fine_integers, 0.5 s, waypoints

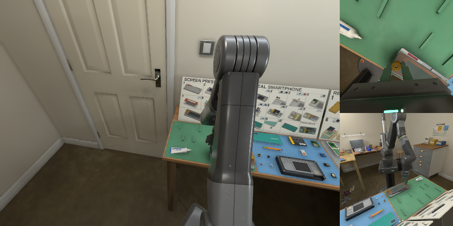R 461 171 51, 0 0 -100, 90 -43 0, 26. Base. Camera -100 52 726, 63 46 -63, 59 -81 0
46080,17060,5123,-26590,-16730,-22,2628,0,0,0

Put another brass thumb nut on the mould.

46062,17071,5078,-28580,-13066,-3,4129,-15,-10,0
